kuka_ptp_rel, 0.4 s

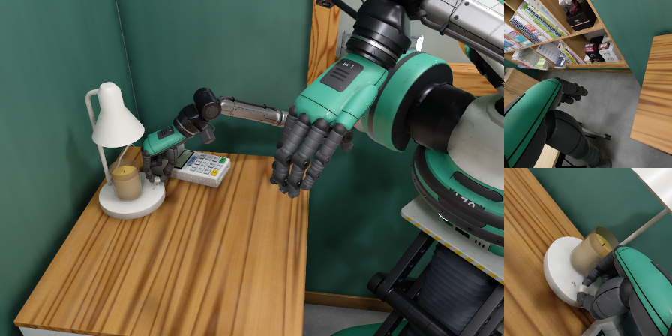R joints -10 46 41 108 47 -67 6, 439 -576 44, 18 -7 -98, 92 -34 19, 2, tips 16 35 124, 16 59 126, 6 44 64, -10 41 57, -22 41 51. L joints 139 10 -84 87 -86 97 -103, 423 -82 377, 0 0 -100, -100 0 0, 96, tips 15 12 123, 21 -106 124, 4 -106 125, -13 -107 122, -28 -104 102. Torso joints 240. Camera 754 223 707, -48 -63 -61, -79 61 -1

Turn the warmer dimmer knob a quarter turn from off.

R: PTP_REL {A1 3.05, A2 -1.14, A3 -5.03, A4 3.72, A5 -16.03, A6 -6.33, A7 19.35}
R: GRIP(0.0)
R: SET_thumb({thumb_x -0.4, thumb_y -1.1, thumb_z 1.1})
R: SET_index({index_x -1.1, index_y 1.5, index_z 1.3})
R: SET_ring({ring_x -0.9, ring_y 1.0, ring_z -0.9})
L: PTP_REL {A1 0.05, A2 0.03, A3 0.03, A4 0.09, A5 0.02, A6 0.05, A7 0.07}
